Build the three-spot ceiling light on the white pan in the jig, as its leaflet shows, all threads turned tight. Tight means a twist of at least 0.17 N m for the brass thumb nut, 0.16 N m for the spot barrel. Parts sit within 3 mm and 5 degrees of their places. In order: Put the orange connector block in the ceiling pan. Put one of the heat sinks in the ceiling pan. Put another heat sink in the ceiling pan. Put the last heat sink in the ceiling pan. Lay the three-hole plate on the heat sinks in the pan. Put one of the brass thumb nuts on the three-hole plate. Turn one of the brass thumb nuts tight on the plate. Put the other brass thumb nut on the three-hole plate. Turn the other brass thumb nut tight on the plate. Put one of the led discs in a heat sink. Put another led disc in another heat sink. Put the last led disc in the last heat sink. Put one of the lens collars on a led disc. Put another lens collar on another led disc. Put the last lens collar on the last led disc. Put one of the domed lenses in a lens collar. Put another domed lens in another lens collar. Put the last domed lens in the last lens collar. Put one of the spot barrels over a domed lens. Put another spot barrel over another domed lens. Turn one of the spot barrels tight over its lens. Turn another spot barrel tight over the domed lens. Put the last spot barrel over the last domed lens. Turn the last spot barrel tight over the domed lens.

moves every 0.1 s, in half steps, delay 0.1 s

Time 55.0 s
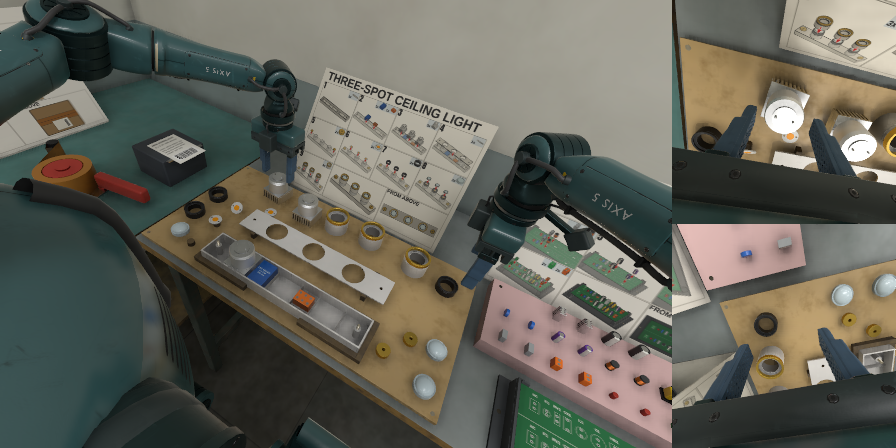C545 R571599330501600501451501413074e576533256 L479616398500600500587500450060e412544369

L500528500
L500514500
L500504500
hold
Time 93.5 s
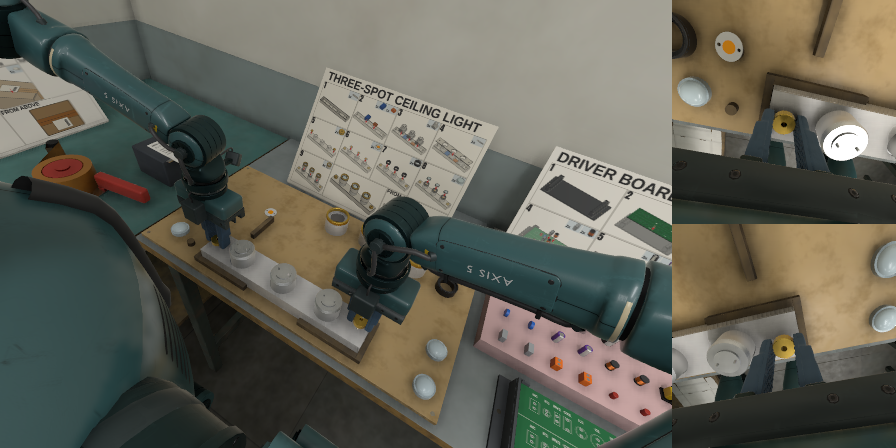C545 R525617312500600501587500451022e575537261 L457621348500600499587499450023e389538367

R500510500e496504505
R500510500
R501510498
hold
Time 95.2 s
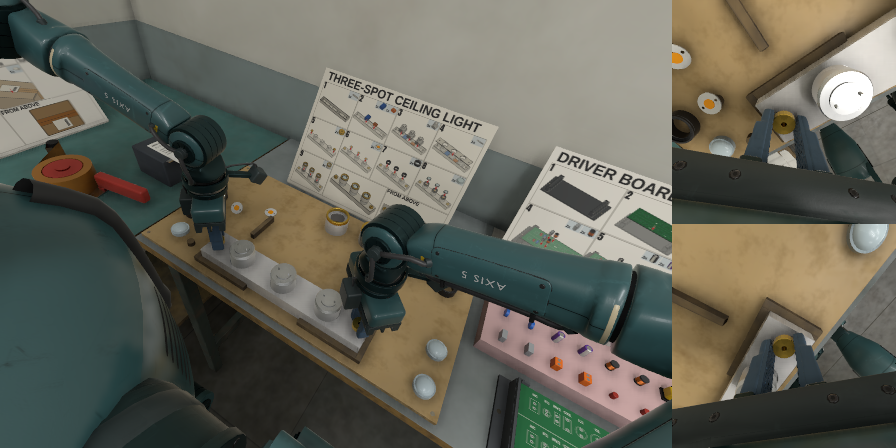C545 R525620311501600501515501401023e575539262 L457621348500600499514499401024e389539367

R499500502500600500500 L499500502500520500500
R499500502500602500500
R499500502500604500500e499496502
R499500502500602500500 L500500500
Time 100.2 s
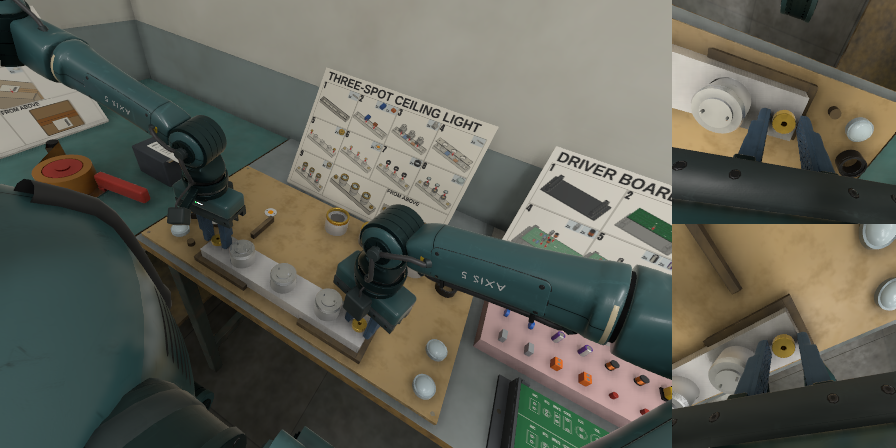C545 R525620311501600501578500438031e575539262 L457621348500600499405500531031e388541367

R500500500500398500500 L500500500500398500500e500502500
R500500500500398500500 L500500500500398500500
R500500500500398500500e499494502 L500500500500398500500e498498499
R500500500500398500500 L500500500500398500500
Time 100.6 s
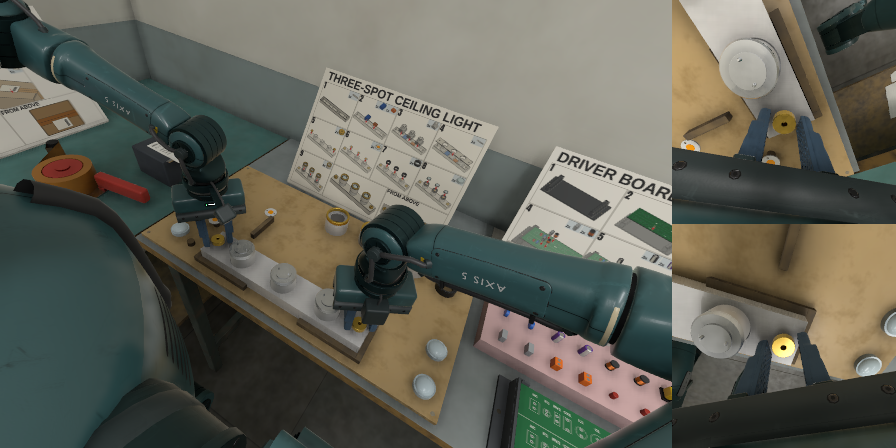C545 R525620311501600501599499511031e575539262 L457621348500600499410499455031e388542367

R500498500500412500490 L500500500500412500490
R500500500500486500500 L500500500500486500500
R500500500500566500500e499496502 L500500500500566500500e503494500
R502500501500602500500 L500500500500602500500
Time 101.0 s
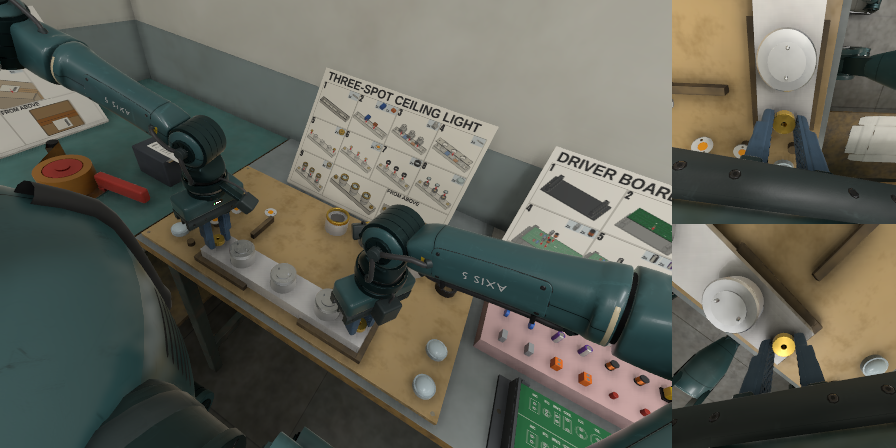C545 R525620311501600501591499541024e575539261 L457621348500600499429499430023e387542367

R502502501500610500500 L500500500500610500500
R502502501500612500496e499500502 L500500500500612500497e500496500
R502502501500610500500 L500500500500610500500
R502502501500610500500 L500500500500610500500
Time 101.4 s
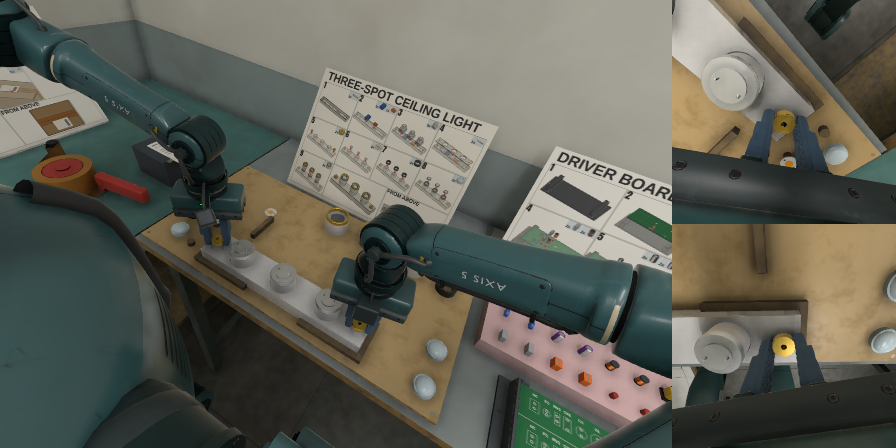C545 R525620311501600501592500460024e575539262 L457621348500600499400500505023e388541367

R501500498500610500500 L500500500500610500500e500496500
R500500500500610500500 L500500500500610500500
R500500500499608502500e501498498 L500500500500608500500
R500500500499608502500 L502500501500608500500
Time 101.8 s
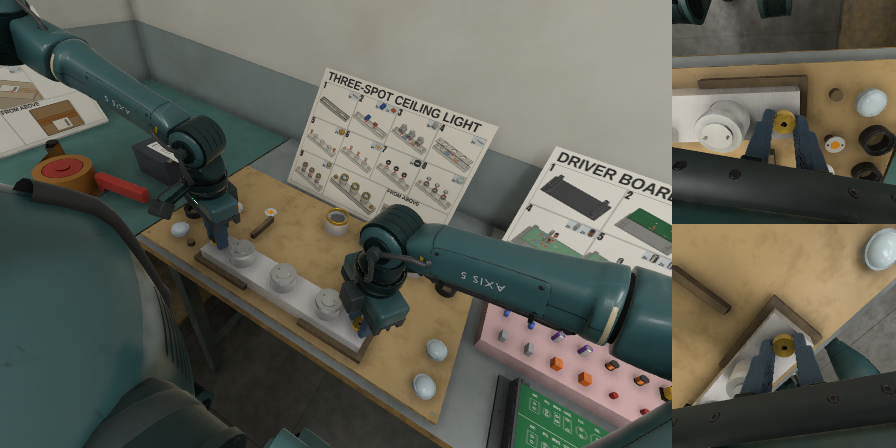C545 R525620311500600501522501402023e575539262 L457621348500600499446500584023e388541367

R500500500500610500500 L502500501500608500500e500496500
R500502500500610500500 L502500501500608500500
R500502500500608500500e500498500 L500500500500610500500
R500502500500608500500 L500502500500610500500
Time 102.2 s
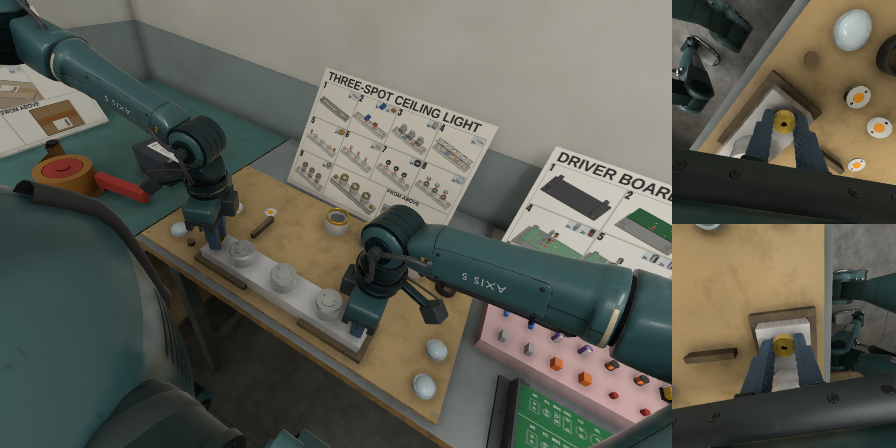C545 R525620311500600501451501413023e576540261 L457621348500600499515501599023e388541367

R500502500500610500500 L500502500500610500500e500494500
R500502500500610500500 L500502500500608500500
R500502500500610500500e500500500 L500502500500610500500
R502502501500610500500 L500502500500610500500
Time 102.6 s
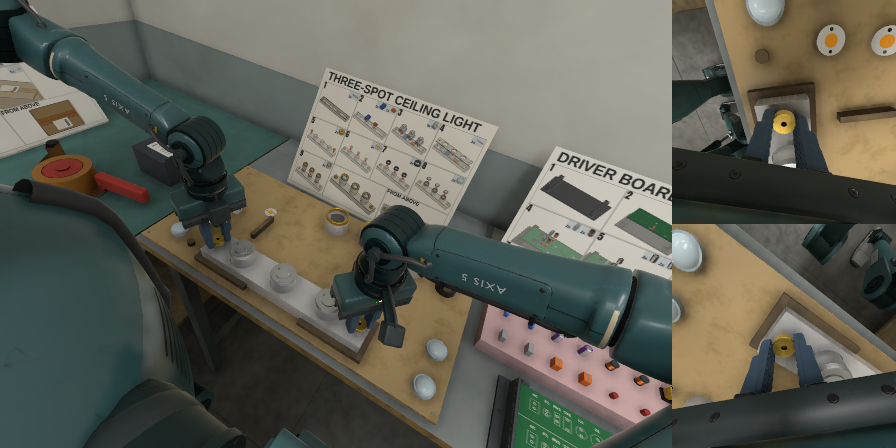C545 R525620311500600501403501478023e576540261 L457621348500600500583500555023e388540367

R502502501500610500500 L500502500500610500500e500496500
R502502501500608500500 L500502500500610500500
R502502501500610500500e500500500 L500502500500610500500
R502502501500610500500 L500502500500608500500
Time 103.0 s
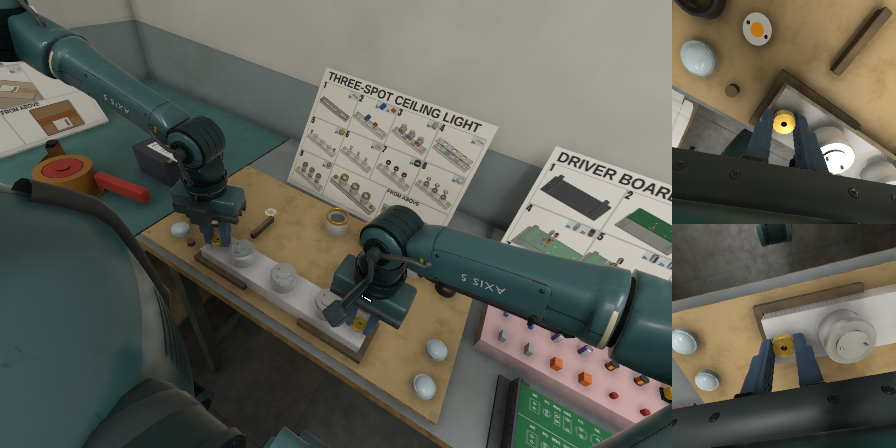C545 R525620311501600501418500557023e576540261 L457621348500600500597500474023e388540367

R502502501500608500500 L500502500499608502500e503494500
R502502501500610500500e499498502 L500502500499610502500
R502502501500612500500 L500502500500610500500
R502502501500610500500 L500502500500610500500
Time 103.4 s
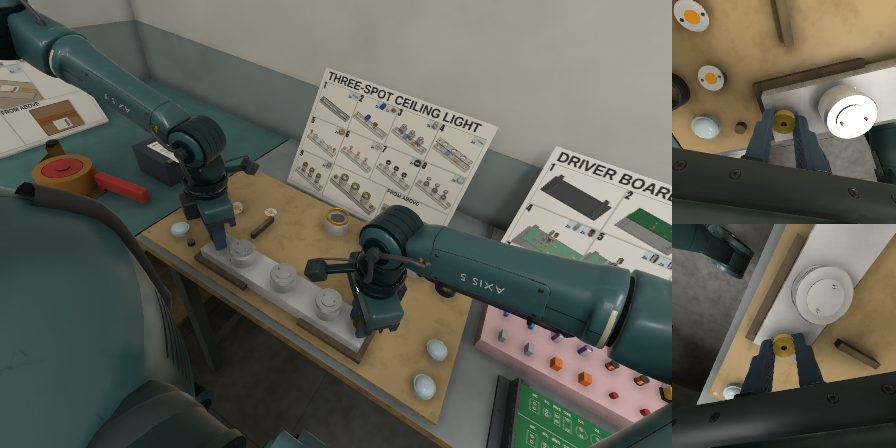C545 R525620311501600501488499599023e576540261 L457622348500600499546499411023e389539367

R503502500500602500500 L500502500500602500500
R503502500500564500500 L500502500500564500500
hold
hold
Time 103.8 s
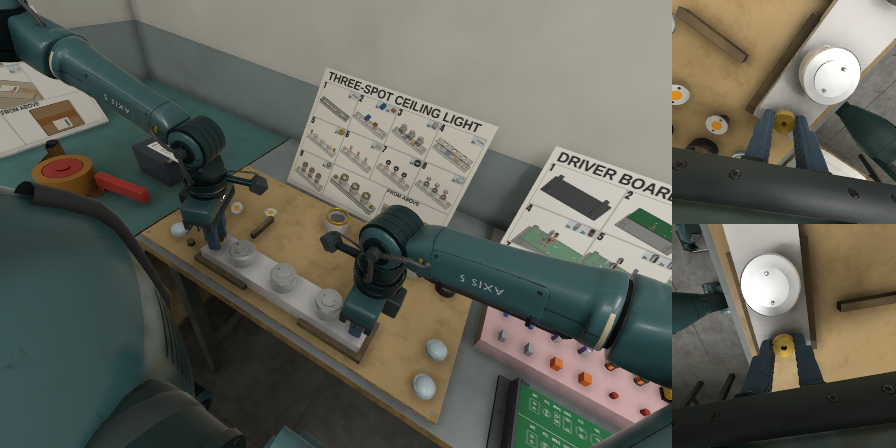C545 R525620311501600501545498589023e576542261 L457622348500600499488499401023e388540367

R503502500500500500500
hold
R500500500
L500502500500500500500
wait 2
R500500500500452500508 L502502501500456500508
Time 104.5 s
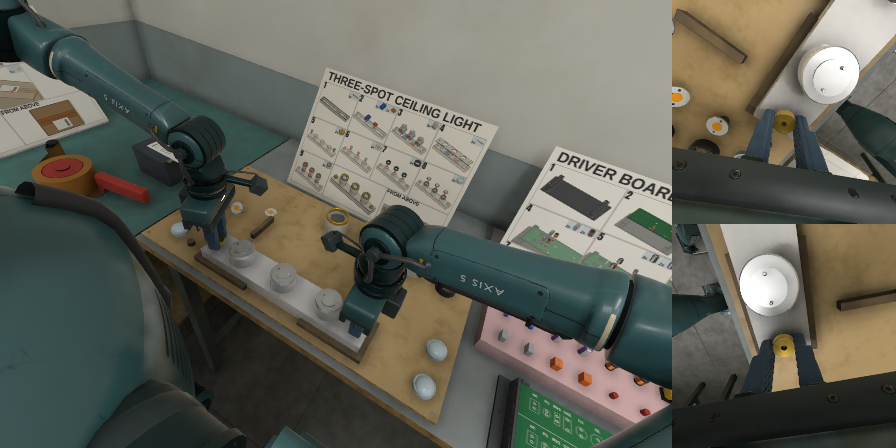C545 R525620311501600501546498589023e576542261 L457622348500600499488499401023e388540367

R503502500500406500500 L500502500500412500500
R503502500500392500500e500496500 L500500500500396500500e501500498
R500500500500390500500 L500500500500396500500
R499498502500390500500 L500500500500398500500
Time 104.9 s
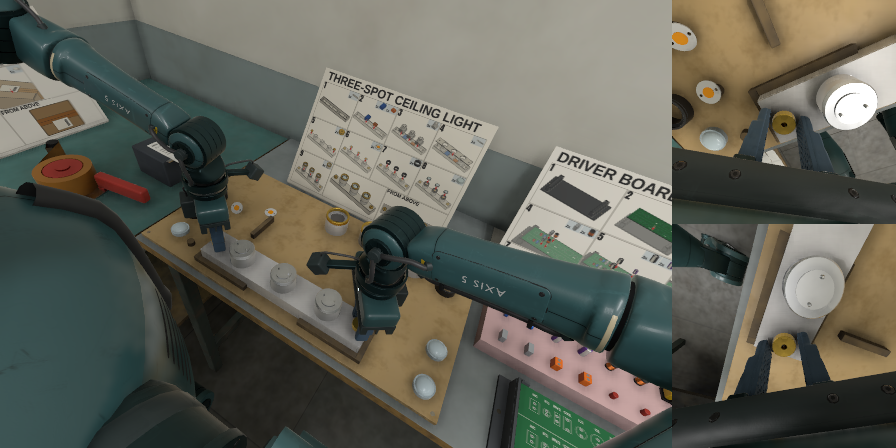C545 R525620311501600501482499598031e576542261 L457622348500600499548499412031e388540367

R500500500500392500500e499496502 L500500500500398500500
R500502500500392500500 L500500500500398500500
R498500499500390500500 L500500500500398500500e500498500
R500500500500390500500 L500500500500400500500
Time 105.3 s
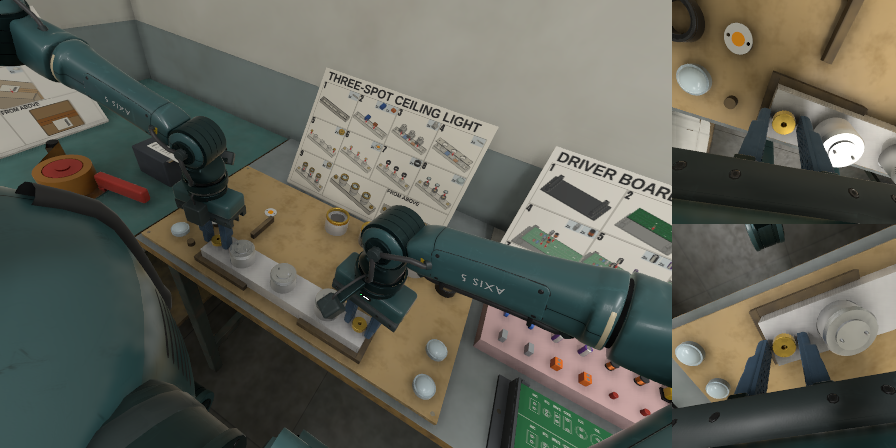C545 R525620311500600501415500553031e576541261 L457622348500600499596500471031e388541367

R500500500502390501500e497494500 L500500500500398500500
R500500500502392501500 L500500500500398500500e500500500
R500498500501390498500 L500500500500398500500
R500500500501390498500 L500500500500398500500
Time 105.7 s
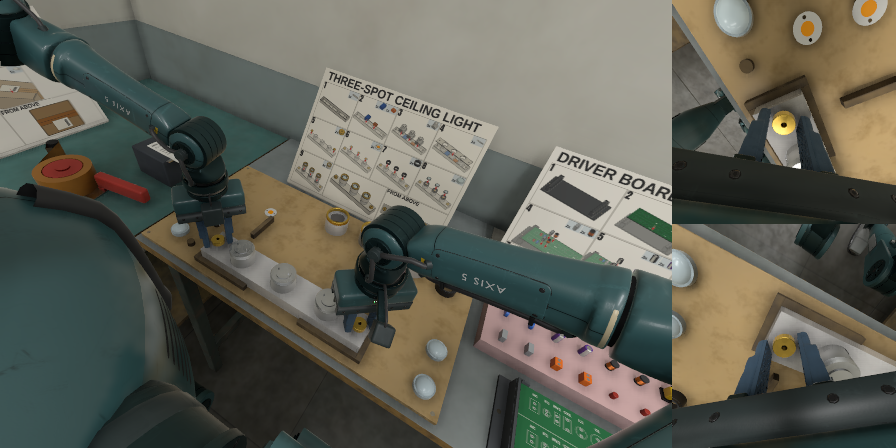C545 R525620311501600501408501462031e575540261 L457622348500600499583501555031e388541367

R500502500500392500500 L500500500500398500500e500500500
R501500498500390500500 L500500500501398498500
R501500498500390500500 L501500498501398498500
R500500500500392500500e498494503 L500500500500398500500e500500500
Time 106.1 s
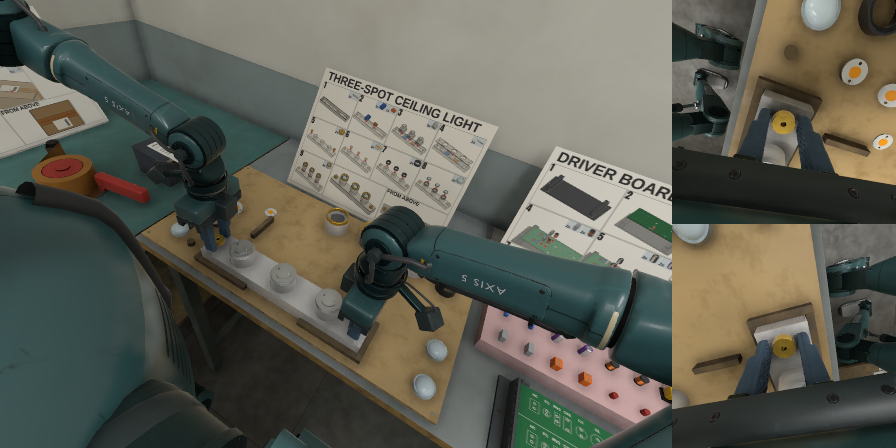C545 R525620311500600501457501410031e576540261 L457622348500600500530500595031e388541367

R499500502500390500500 L500500500500398500500
R500500500500390500500 L500500500500398500500
R500500500500392500500 L500500500500398500500e500502500
R500500500500390500500 L502500501500398500500
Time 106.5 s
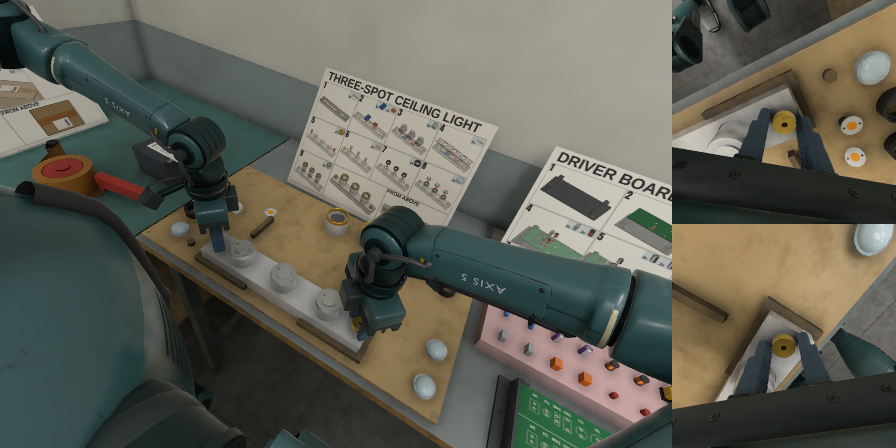C545 R525620311500600501538501407031e576540261 L457622348500600499454501589031e388542367

R500500500500392500500e498494503 L500500500500398500500
R500500500500392500500 L499500502500398500500
R500500500501390498500 L500500500500398500500e500500500
R500500500501390498500 L500500500500398500500
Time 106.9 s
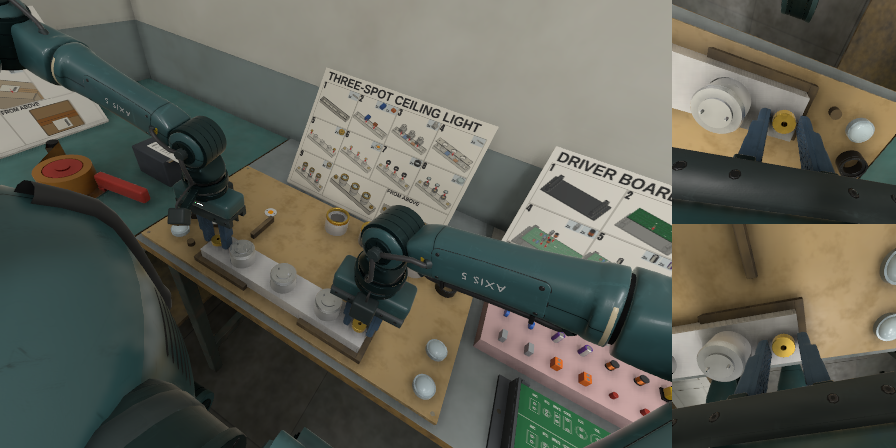C545 R525620311500600501594500465031e575539262 L457622348500600499405500531031e387543367

R500500500500390500500e499494502 L500500500500398500500
R500500500500390500500 L500500500500398500500
R502500501500406500490 L500500500500398500500e500500500
R500500500500484500500 L500500500500398500500
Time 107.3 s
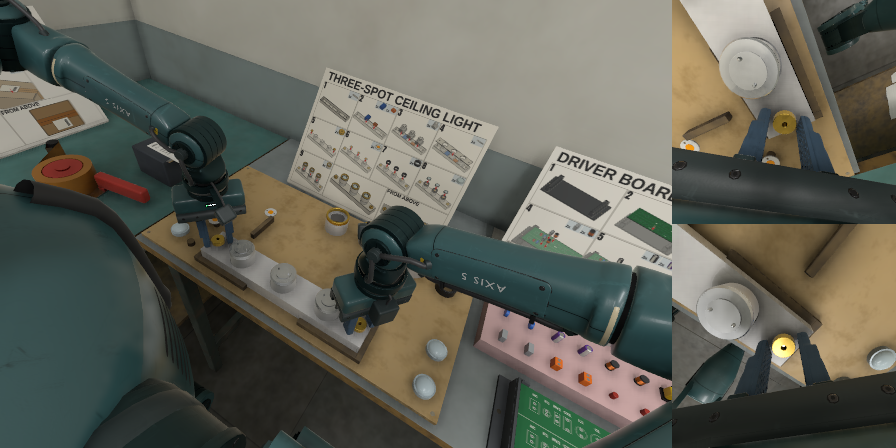C545 R525620311501600501589499546030e575539262 L457622348500600499411500455031e387543367

R500500500500566500500 L500500500500412500490
R502500501500604500500e500500500 L498500499500488500500
R502500501500610500500 L500500500500568500500
R502500501500608500495 L500500500500602500500e503492500
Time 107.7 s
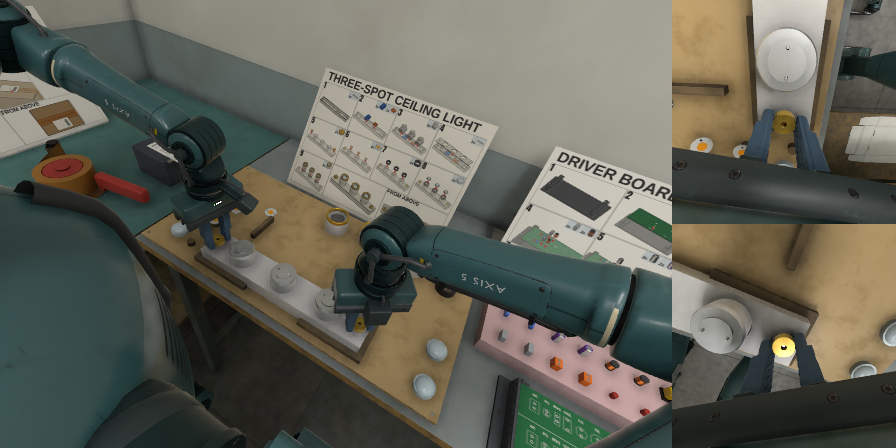C545 R525620311501600501600499500024e575539261 L457622348500600499429500430024e387544367

R502500501500610500500 L500500500500608500500
R502500501500610500500e500498500 L500500500500610500496
R502500501500610500500 L500500500500612500500
R502500501500610500500 L500500500500610500500
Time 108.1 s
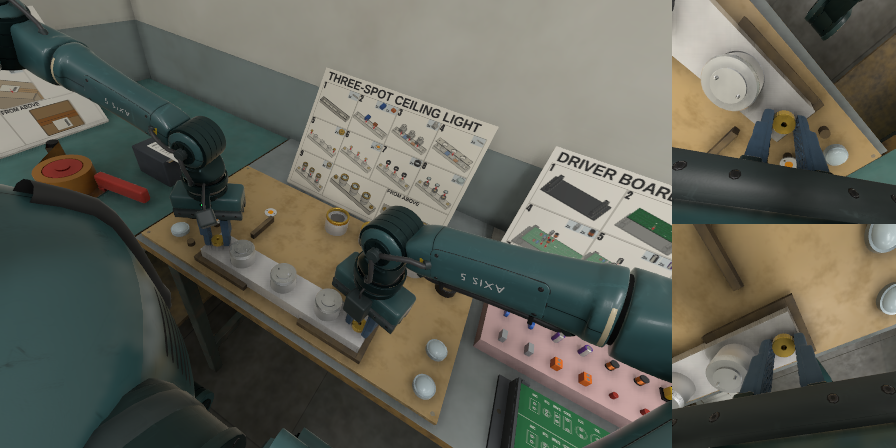C545 R525620311501600501568500426024e575540262 L457622348500600499400500505024e387543367

R502500501500610500500e500498500 L500500500500610500500e501494498
R500500500500610500500 L500500500500610500500
R500500500500610500500 L500500500500608500500
R500500500500610500500e500500500 L502500501500610500500e503496500
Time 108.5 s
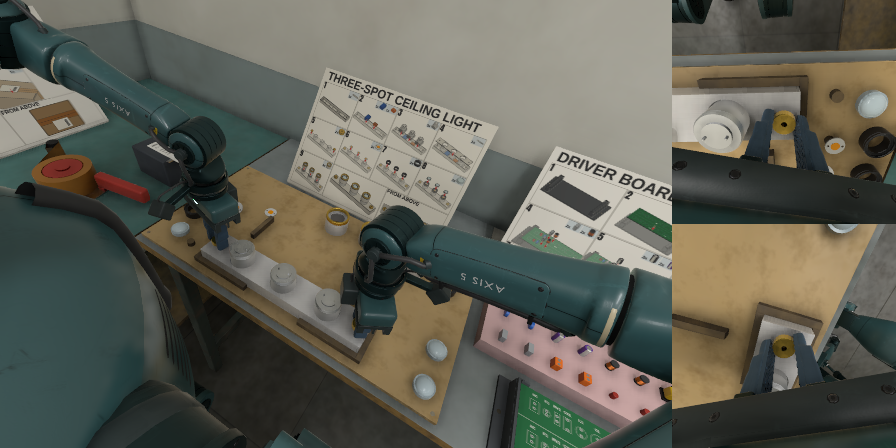C545 R525620311501600501490501400023e575540262 L457622348500600499437501578023e388542367

R500500500500608500500 L502502501501610498500
R500500500500610500500 L502502501501610498500
R500500500500610500500e501502498 L500502500500610500500e503496500
R500500500500610500500 L500502500500610500500
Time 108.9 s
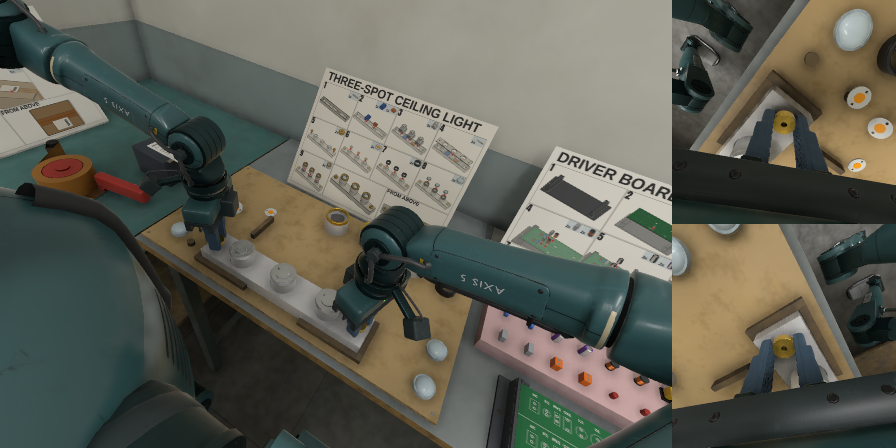C545 R525620311501600501420501440023e576541261 L457622348500600499515501599023e388542367

R500500500500610500500 L500502500500610500500
R502500501500608500500e501500498 L500502500500608500500e503496500
R502500501500610500500 L500502500500610500500
R502500501500610500500 L500502500500610500500
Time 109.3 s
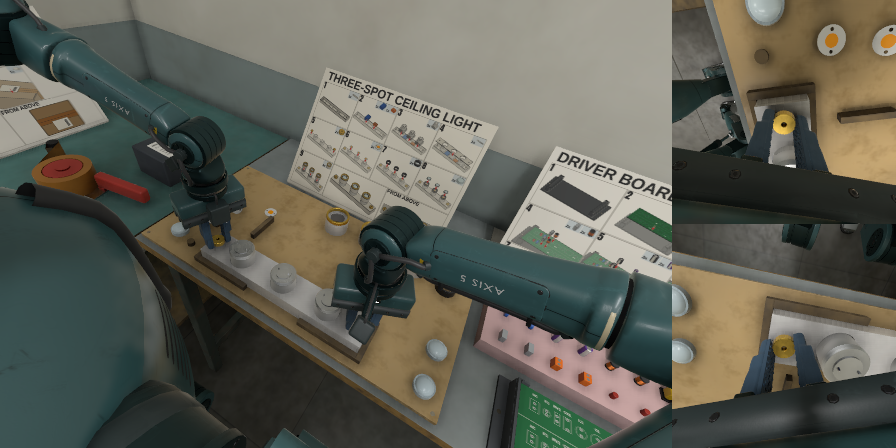C545 R525620311501600501404500529023e576541261 L457622348500600499589500546023e388541367

R502500501500610500500e501500498 L500502500500610500500
R502500501500610500500 L500502500500610500500
R502500501500610500500 L500502500500610500500e503494500
R502500501500610500500 L500502500500608500500
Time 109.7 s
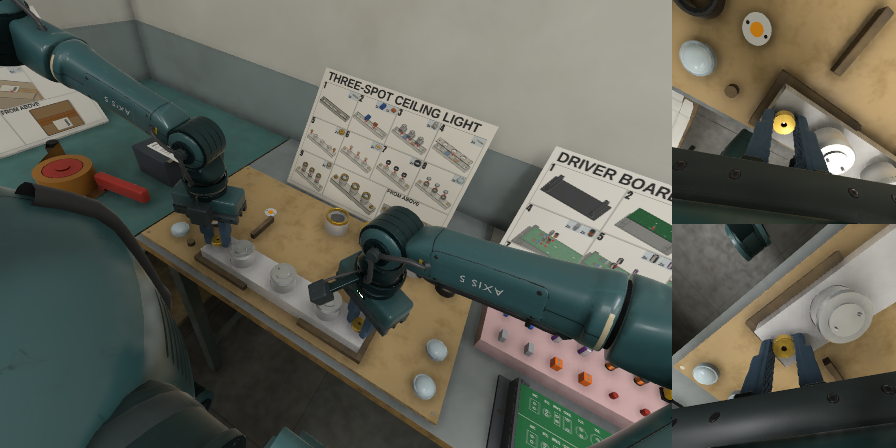C545 R525620311501600501449500586023e576542261 L457622348500600499597500475023e388541367

R502500501500610500500e501498498 L500502500500608500500
R503500500500610500500 L500502500500610500500
R503500500500602500500 L500502500500610500500
R503500500500562500500 L500502500500610500500e503494500
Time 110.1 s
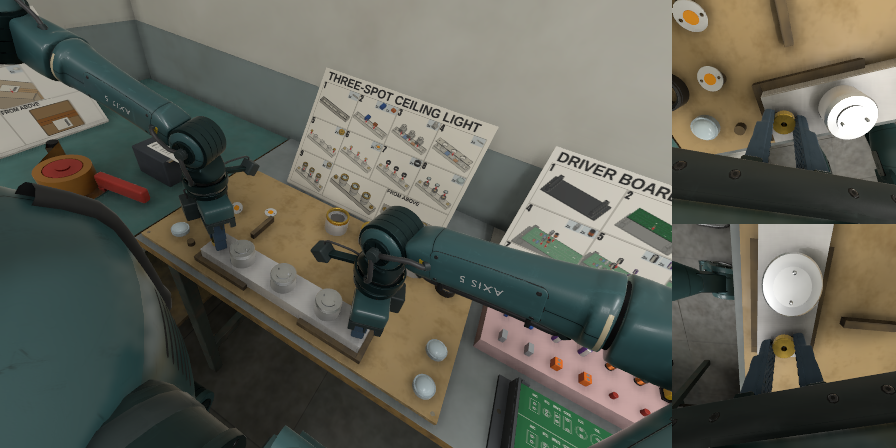C545 R525620311501600501529499596023e576542261 L457622348500600499546499411023e388540367

R503500500500522500500 L500502500500602500500
L500502500500564500500
hold
hold
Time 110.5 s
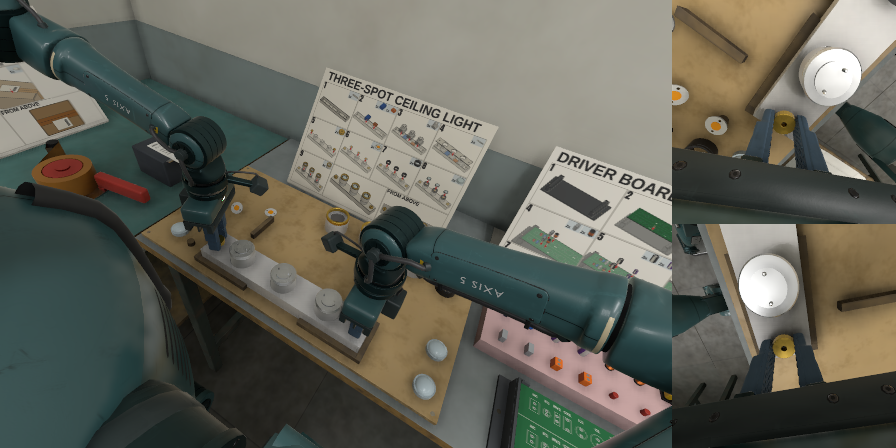C545 R525620311500600501546499589023e576543261 L457622348500600499488499401023e389540367

L500502500500500500500
hold
hold
R500500500500500500500
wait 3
R501500498501452498510 L500502500500456500508
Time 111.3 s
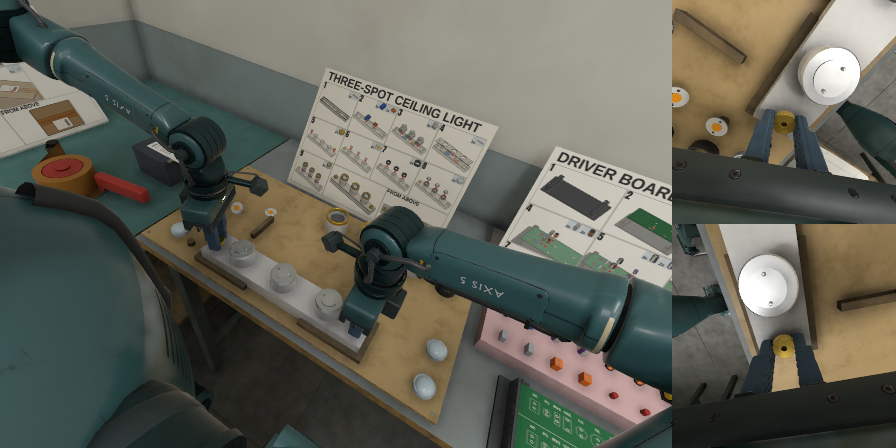C545 R525620311500600501547499588023e576543261 L457622348500600499488499401023e389540367

R503500500501406498508 L500502500500412500500
R503500500500392500500e499496502 L500502500500398500500e498500499
R500500500500390500500 L500500500500396500500
R500500500501390498500 L500498500500396500500
